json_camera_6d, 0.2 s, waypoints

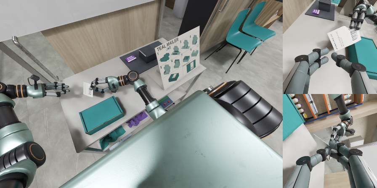R -272 -35 580, -97 25 -7, -12 -69 -72, 0, tips 0 -5 144, 12 6 146, -12 5 146. L -430 -26 581, 70 -8 71, 60 60 -53, 5, tips 0 12 146, 12 -10 147, -12 -10 146. Base. Head -34 58. Camera 627, 0 -52 -85
{"right": {"position": [-0.272, -0.035, 0.580], "rotation": [0.228, 0.683, -0.694, -0.121, -0.687, -0.716], "gripper": 0.000, "thumb": [0.000, -0.005, 0.144], "index": [0.012, 0.006, 0.146], "middle": [-0.012, 0.005, 0.146]}, "left": {"position": [-0.430, -0.026, 0.581], "rotation": [0.377, -0.798, -0.470, 0.602, 0.596, -0.531], "gripper": 0.005, "thumb": [0.000, 0.012, 0.146], "index": [0.012, -0.010, 0.147], "middle": [-0.012, -0.010, 0.146]}, "base": [0.000, 0.000, 0.000], "head": [-0.597, 1.018]}

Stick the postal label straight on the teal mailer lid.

{"right": {"position": [-0.280, -0.042, 0.583], "rotation": [0.199, 0.572, -0.795, -0.103, -0.795, -0.598], "gripper": 0.000, "thumb": [0.000, 0.007, 0.137], "index": [0.012, -0.007, 0.140], "middle": [-0.012, -0.006, 0.140]}, "left": {"position": [-0.433, -0.031, 0.583], "rotation": [0.380, -0.798, -0.467, 0.607, 0.596, -0.526], "gripper": 0.005, "thumb": [0.000, 0.012, 0.146], "index": [0.012, -0.011, 0.146], "middle": [-0.012, -0.011, 0.146]}, "base": [0.000, 0.000, 0.000], "head": [-0.595, 1.018]}
